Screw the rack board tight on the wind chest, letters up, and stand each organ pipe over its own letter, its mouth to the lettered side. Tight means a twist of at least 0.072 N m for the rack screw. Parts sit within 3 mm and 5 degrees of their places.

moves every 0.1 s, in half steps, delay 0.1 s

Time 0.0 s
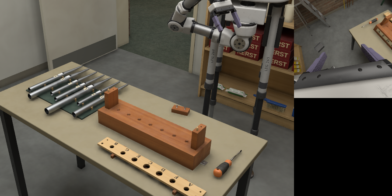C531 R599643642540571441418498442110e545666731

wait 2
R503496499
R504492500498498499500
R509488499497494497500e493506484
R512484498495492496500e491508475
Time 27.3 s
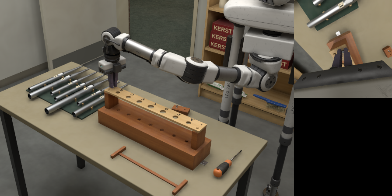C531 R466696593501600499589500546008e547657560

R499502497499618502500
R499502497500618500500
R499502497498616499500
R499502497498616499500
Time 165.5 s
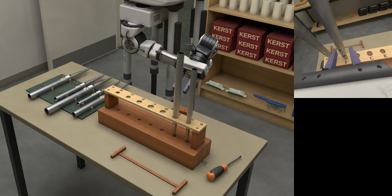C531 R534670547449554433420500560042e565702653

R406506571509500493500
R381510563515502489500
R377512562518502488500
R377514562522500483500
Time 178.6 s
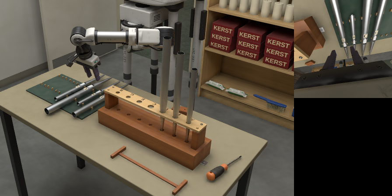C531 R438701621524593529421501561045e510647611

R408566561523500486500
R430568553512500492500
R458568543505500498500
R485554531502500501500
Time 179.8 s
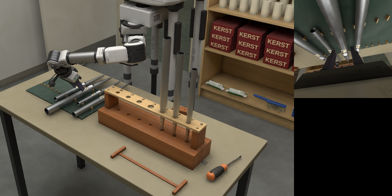C531 R421724638533584542421501561045e490659604

R509540510499502502500
R506534507
R501524503
R500514500
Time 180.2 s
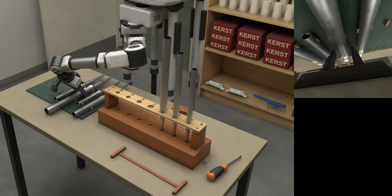C531 R423731640533585542421500562045e491663603

hold
hold
R500498500500500500480
hold
R500500500
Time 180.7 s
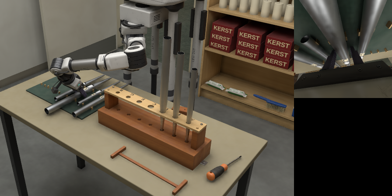C531 R423732639533585542421500562044e491664603

hold
hold
hold
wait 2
R500482500
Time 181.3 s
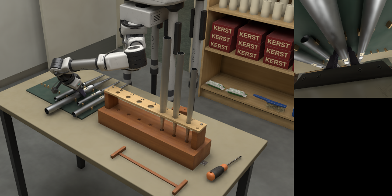C531 R423732639533585542421500562031e491664603

R503458499
R511426494
R523404486497500501500
R544398473491500505500
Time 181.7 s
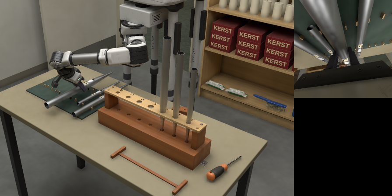C531 R425718638532585541421500562031e495656605

R564404459485500511500
R580412448475500518500
R582418443466500525500
R583420441460500529500
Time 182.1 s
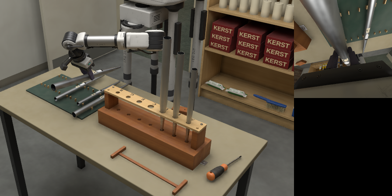C531 R440700628520595525421500562031e518644615

R582420438456500534500
R582418437453500535500e632518585
R582416437453498535500
R581416436455498536500
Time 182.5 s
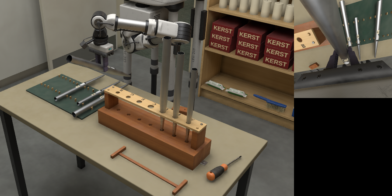C531 R455684616498600497421501561031e540644629

R581414436455500536500
R581412436453500535500
R581412436453498535500
R579412433453498535500
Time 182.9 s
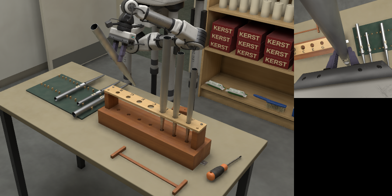C531 R472666603473589464421501561031e560658646

R580412431455500536500
R581412430458500533500
R582414428465500527500
R578420422475500520500
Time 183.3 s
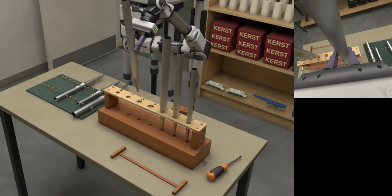C531 R492646586452562438421500561031e569677655

R572430415481498514500
R560446401490498509500
R546464394
R530490402
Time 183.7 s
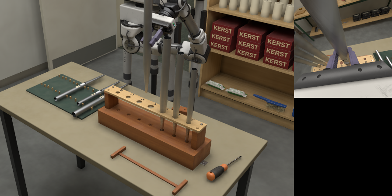C531 R505634566449554433421500561031e565676649

R518510421
R508522456
R501528483
R497518497
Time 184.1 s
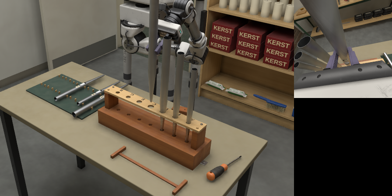C531 R508638555449553433420500560031e563677645

hold
R497500501
hold
hold
hold
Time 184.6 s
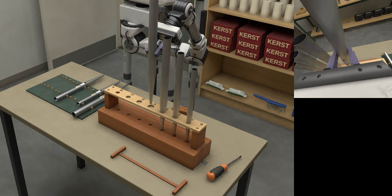C531 R508639555449554433420500560031e563677645

R499516502
R500534500498502499500
R500558500
R500574500
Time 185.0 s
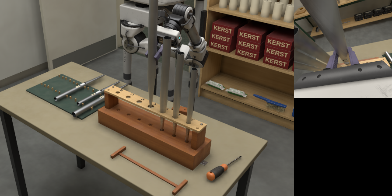C531 R507646555449553433421501561031e564683646

R500580500
R500574500
R500558500502500501500
R500540500
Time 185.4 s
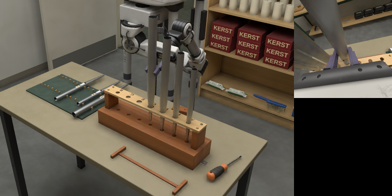C531 R507661555448553433421500561031e565695650

R499526502
R502516501
R502508501
hold
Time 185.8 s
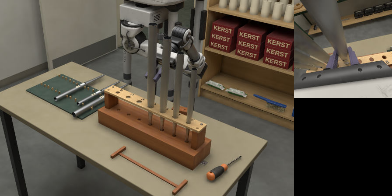C531 R507665555448553433421500561031e565698651

hold
hold
R500500500500500500500
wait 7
R500500500500500500513
hold
hold
hold
hold
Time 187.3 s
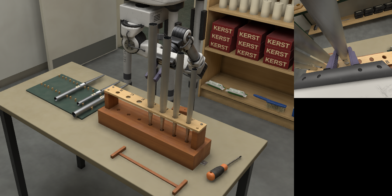C531 R507665555448553433421500561040e565699651

hold
hold
hold
hold
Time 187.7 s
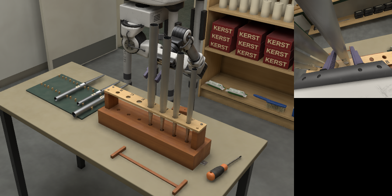C531 R507665555448553433421500561044e565699651

R511502515
R522504535501500498496
R525510565
R514518586506500496500
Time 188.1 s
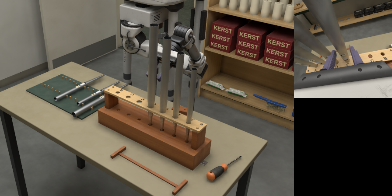C531 R511666562449554433421501561044e567701657

R480536596515500489500
R441550595527502481500
R421560593540502471500
R417564591550500462500
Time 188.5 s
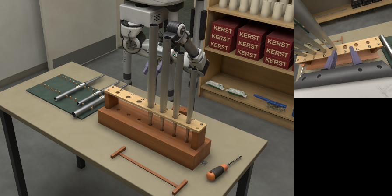C531 R502675582456570444421500561040e570697663

R416564593554500457500
R418562594557500456500
R420558590557502456500e460378423
R419556586557502456500e443364423
